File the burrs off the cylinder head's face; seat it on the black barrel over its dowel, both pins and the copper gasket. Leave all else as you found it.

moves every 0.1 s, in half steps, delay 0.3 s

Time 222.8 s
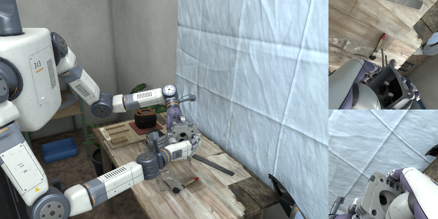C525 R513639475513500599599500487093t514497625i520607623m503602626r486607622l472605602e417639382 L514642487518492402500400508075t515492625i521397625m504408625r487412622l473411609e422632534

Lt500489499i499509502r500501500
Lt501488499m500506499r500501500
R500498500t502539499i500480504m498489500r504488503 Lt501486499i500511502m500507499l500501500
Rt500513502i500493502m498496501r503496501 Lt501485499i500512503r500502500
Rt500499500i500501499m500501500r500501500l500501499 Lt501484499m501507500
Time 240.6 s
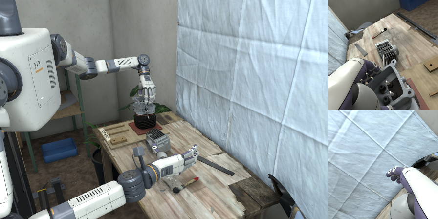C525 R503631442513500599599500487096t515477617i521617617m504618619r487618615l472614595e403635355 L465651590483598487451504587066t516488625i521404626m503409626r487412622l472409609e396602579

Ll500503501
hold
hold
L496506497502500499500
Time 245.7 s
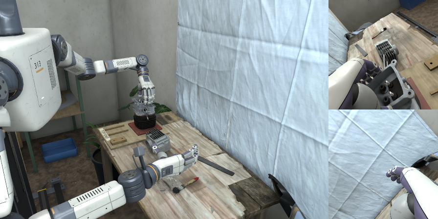C525 R503631442513500599599500487096t515477617i521617617m504618619r487618615l472614595e403635354 L464651590486598488452504588066t515488625i521405626m504409626r488412622l472411609e393603579

L500496500
L500498500
L499498498
L499500498
L500500500
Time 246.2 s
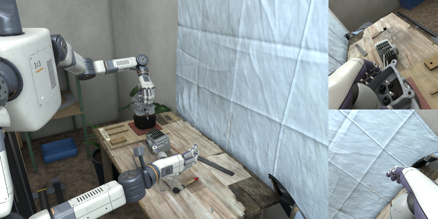C525 R503631442513500599599500487096t515477617i521617617m504618619r487618615l472614595e403635354 L465652590486598488452504588066t515488625i521405626m504409626r488412622l472410609e394603579

L500500500
L499500498
L499500498
L499500498500502500500
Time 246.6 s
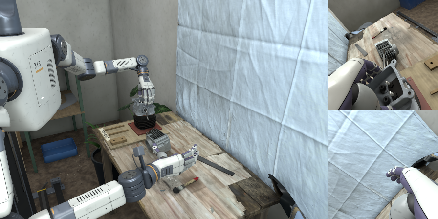C525 R503631442513500599599500487096t515477617i521617617m504618619r487618615l472614595e403635354 L465652590486598487452504588066t515488625i521405626m504409626r488412622l473410609e394603579

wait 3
L499502498t501456487i500520501m501519497r500507500l500501500
L499500498t500484498i500507501m500507499r500502500
Lt500501500i500499500m500499500r500499500l500499500
Lt500503499i500496500m500497500r500496500l500497499
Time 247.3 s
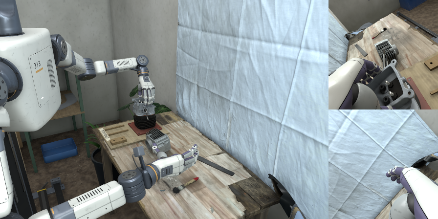C525 R503631442513500599599500487096t515477617i521617617m504618619r487618615l472614595e403635355 L465652590486598487452505588066t515488625i521405626m504409626r488412622l472410609e394603579

Lt500504499i500496500m500494500r500494500l500494498
Lt500522498i500492499m500485500r500485500l500488495
Lt500526497i500491497m500487499l500490495
Lt500517498i500492497m500492499r500490499l500491496
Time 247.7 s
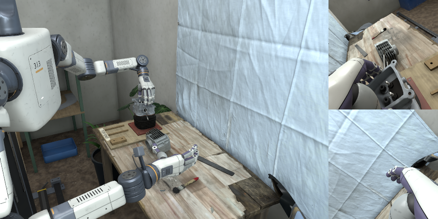C525 R503631442513500599599500487096t515477617i521617617m504618619r487618615l472614595e403635355 L465652590486598487453505588072t515491624i521402626m504407626r487409622l472410609e394603578

Lt500503499i500497499r500497499
Lt500497501i500500501m500502500l500498499
L501496502t500497501i500502501l500499500
L501490502
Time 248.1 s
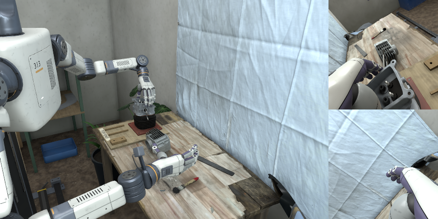C525 R503631442513500599599500487096t515477617i521617617m504618619r487618615l472614595e403635355 L464652590486598487453505588096t515514622i521393623m504393625r487395622l472398604e394603578

L504484503
L504478503i500501500
L505468504i500499500
L505458504
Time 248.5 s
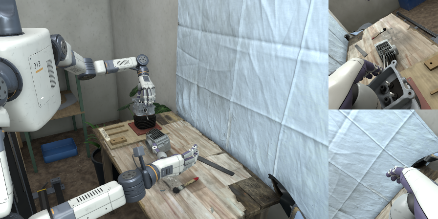C525 R503631442513500599599500487096t515477617i521617617m504618619r487618615l472614595e403635354 L465651590486598488453505588096t515511623i521396625m504395625r487395621l472398603e394603579

L506446506
L503436505e495468516
L486418496e469448526
L466410484e447450525
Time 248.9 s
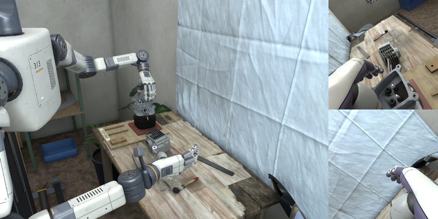C525 R503631442513500599599500487096t515477617i521617617m504618619r487618615l472614595e403635354 L465644591486598488453505588096t515510623i521398625m504395625r487395621l473398604e395601580

L459420479e449468515
L464444481e458482507
L481472490
L494490497
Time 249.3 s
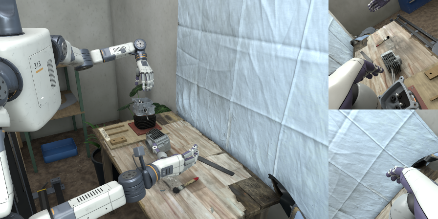C525 R503631442513500599599500487096t515477617i521617617m504618619r487618615l472614595e403635354 L462628589486598488453504588096t515510623i521397625m504395625r487395621l473398604e390592584

hold
hold
hold
hold
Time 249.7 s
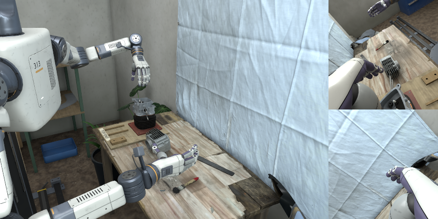C525 R503631442513500599599500487096t515477617i521617617m504618619r487618615l472614595e403635355 L458622587486598488453504588096t515510623i521397625m504395625r487395621l473398604e384590585

hold
L503502501
hold
hold
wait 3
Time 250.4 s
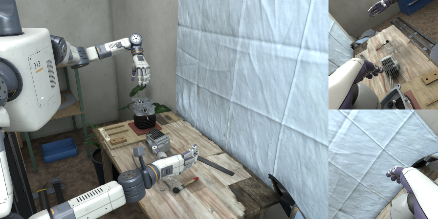C525 R503631442513500599599500487096t515477617i521617617m504618619r487618615l472614595e403635354 L458623587486598487453505588096t515510623i521397625m504395625r487395621l473398604e384590585

hold
hold
hold
hold
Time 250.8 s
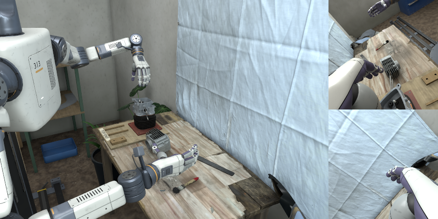C525 R503631442513500599599500487096t515477617i521617617m504618619r487618615l472614595e403635354 L458623587486598487453505588096t515510623i521397625m504395625r487395621l473398604e384590585

hold
hold
hold
hold
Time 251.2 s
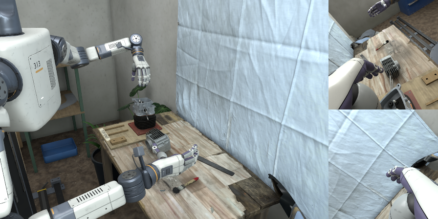C525 R503631442513500599599500487096t515477617i521617617m504618619r487618615l472614595e403635354 L458623587486598487453505588096t515510623i521397625m504395625r487395621l473398604e384590585

done
